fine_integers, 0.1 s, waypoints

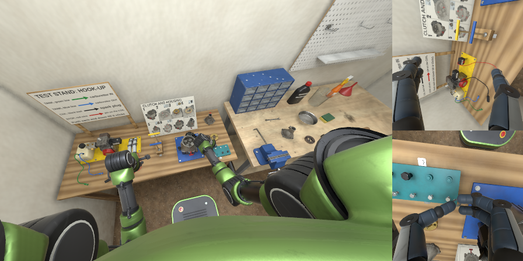R 475 -194 888, 0 -2 -100, -21 98 -2, 3, tips 0 -12 129, 12 8 130, -12 8 130. L 447 247 1147, 76 5 -64, -64 -4 -76, 126, tips 0 75 145, 12 -74 147, -12 -74 147. Base. Head -12 58. Camera 100 -14 1833, 52 -11 -85, -21 -98 0
47478,-19425,88777,-3344,31235,-352,285,0,-1183,12879,1152,794,13042,-1151,830,13030,44718,24735,114681,-17528,16355,-7611,12610,0,7518,14543,1152,-7407,14654,-1151,-7406,14655,0,0,0,-2081,10136

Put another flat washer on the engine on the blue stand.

48985,-16524,92976,-7775,30272,-64,59,0,-1109,12892,1152,676,12996,-1151,657,12997,44755,24812,114644,-17525,16353,-7613,12610,0,7519,14542,1151,-7410,14652,-1151,-7410,14652,-29,-28,-5,-2153,10128
